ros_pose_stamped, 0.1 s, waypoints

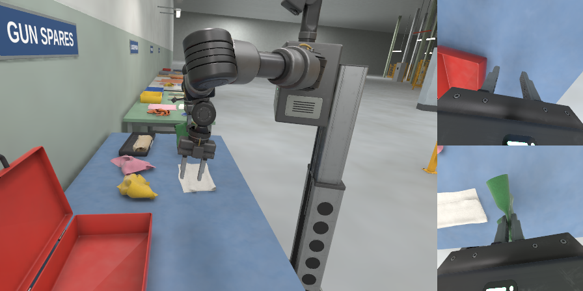R 565 -257 980, 0 0 -100, 43 -90 1, 7. L 378 363 983, 13 5 -99, -93 -34 -14, 45. Base. Camera 179 1122 1351, 15 -94 -32, -98 -18 7
right_pose: {position: {x: 0.5647, y: -0.2575, z: 0.9800}, orientation: {x: 0.976, y: 0.220, z: 0.002, w: 0.003}}
right_gripper: {position: 0.0072}
left_pose: {position: {x: 0.3776, y: 0.3627, z: 0.9826}, orientation: {x: -0.817, y: 0.573, z: -0.039, w: 0.057}}
left_gripper: {position: 0.0446}
base: {forward: 0.0000, left: 0.0000, turn_left: 0.000}

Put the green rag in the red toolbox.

right_pose: {position: {x: 0.5512, y: -0.2189, z: 1.0021}, orientation: {x: 0.971, y: 0.238, z: 0.001, w: 0.005}}
right_gripper: {position: 0.0052}
left_pose: {position: {x: 0.3775, y: 0.3626, z: 0.9833}, orientation: {x: -0.817, y: 0.573, z: -0.039, w: 0.057}}
base: {forward: 0.0008, left: 0.0000, turn_left: 0.000}
